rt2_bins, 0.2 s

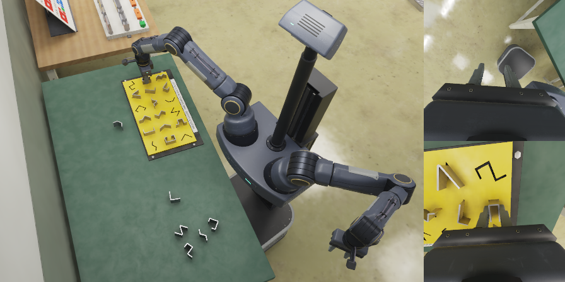R 226 -704 32, 0 0 -100, -26 -97 0, 22. L 152 499 198, 0 0 -100, 48 -88 0, 45. Base. Camera 789 483 1457, -36 -41 -84, -80 60 6

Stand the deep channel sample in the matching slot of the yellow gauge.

0 127 128 128 128 128 128 178 128 128 128 128 128 128 150 128 128 128
